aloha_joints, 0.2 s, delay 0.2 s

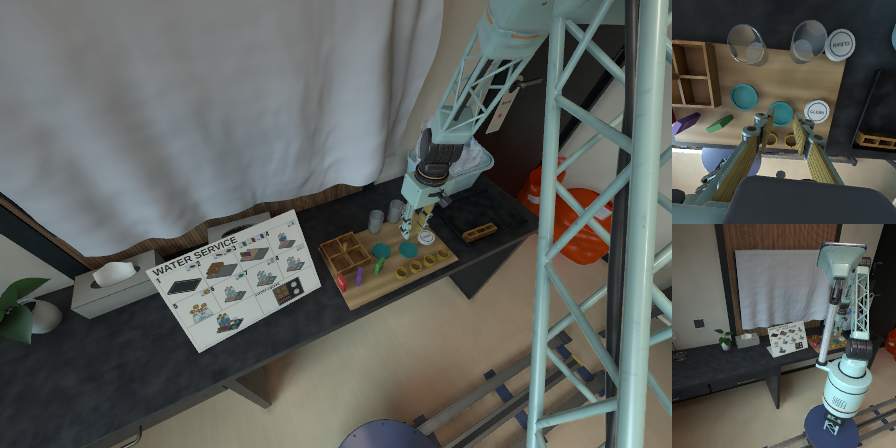R joints -23 44 113 -2 23 -25, 690 274 107, 1 -1 -100, 76 -65 2, 40. Torso joints 124. Base. Camera 49 245 820, 58 30 -76, 46 -89 0
[-0.399, 0.766, 1.966, -0.034, 0.400, -0.437, 0.23, 0.124, 0.000, 0.000, 0.000]

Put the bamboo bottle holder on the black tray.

[-0.532, 0.733, 2.005, 0.003, 0.403, -0.338, 0.23, 0.124, 0.000, 0.000, 0.000]
